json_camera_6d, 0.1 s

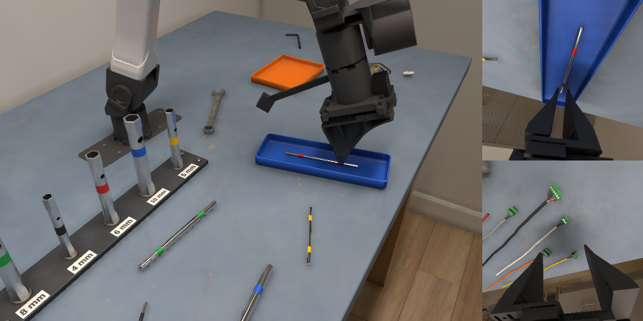R -286 270 171, 1 79 62, 61 -49 62, 75. L 158 -15 672, 36 82 44, 36 -56 75, 15. Camera 428, -3 -80 -60
{"right": {"position": [-0.286, 0.270, 0.171], "rotation": [-0.790, -0.370, 0.488, 0.612, -0.493, 0.618], "gripper": 0.075}, "left": {"position": [0.158, -0.015, 0.672], "rotation": [-0.863, 0.110, 0.492, 0.355, -0.560, 0.748], "gripper": 0.015}}

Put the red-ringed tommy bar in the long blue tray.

{"right": {"position": [-0.286, 0.270, 0.171], "rotation": [-0.790, -0.370, 0.488, 0.612, -0.493, 0.618], "gripper": 0.075}, "left": {"position": [0.143, -0.043, 0.657], "rotation": [-0.857, 0.118, 0.501, 0.358, -0.562, 0.745], "gripper": 0.040}}
